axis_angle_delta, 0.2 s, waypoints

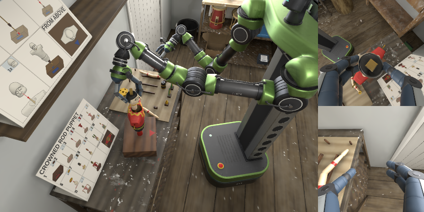R 520 -540 838, 68 -19 -71, -26 -96 0, 70, tips 0 -44 145, 12 43 147, -12 43 147. L 712 77 1143, -25 44 -86, 89 46 -2, 46, tips 0 32 144, 12 -34 146, -12 -28 147. Base. Camera 655 703 1877, -6 -60 -80, -99 14 -4

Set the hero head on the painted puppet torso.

right position: 0.0 0.1 0.0; gripper: 7.0; thumb: 0.0 0.0 0.0; index: 0.0 0.1 0.0; middle: 0.0 0.0 0.0
left position: 0.0 0.0 -0.9; gripper: 3.2; thumb: 0.0 -2.2 -0.6; index: 0.0 1.9 -0.4; middle: 0.0 2.2 -0.7
base: 0.0 0.0 0.0
